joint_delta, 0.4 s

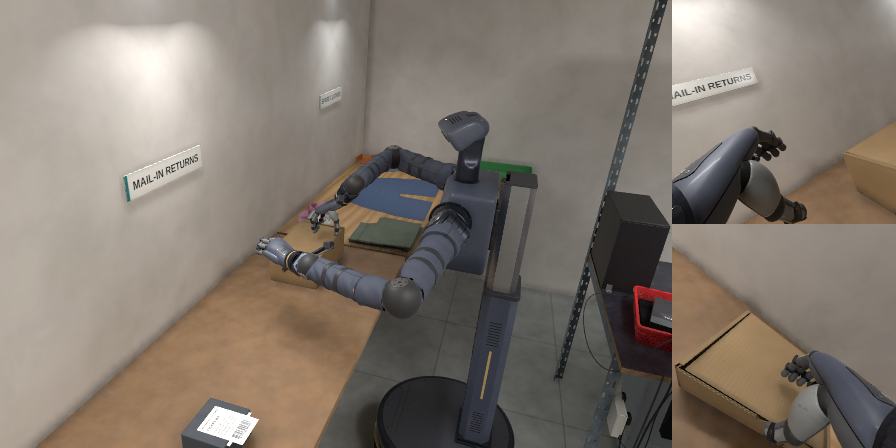R joints 95 29 -97 110 57 -80 86, 535 -47 967, -2 0 -100, 100 0 -2, 67, tips 15 6 124, 21 88 125, 4 89 125, -12 88 122, -27 87 110. L joints 43 82 -54 111 114 -4 -16, 571 300 1020, 51 -49 -71, -75 16 -64, 77, tips 15 0 125, 21 -93 125, 4 -91 125, -12 -91 122, -27 -92 108. Torso joints 666. Base. Camera -47 1505 1742, 30 -86 -41, -94 -34 3

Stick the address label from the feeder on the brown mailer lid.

R503513500514487502499500t500499500i500500500m500500500r500500500l499503499 L171510828508645499325497t500497500i500502500m500502500r500500500l500499500 B500500500
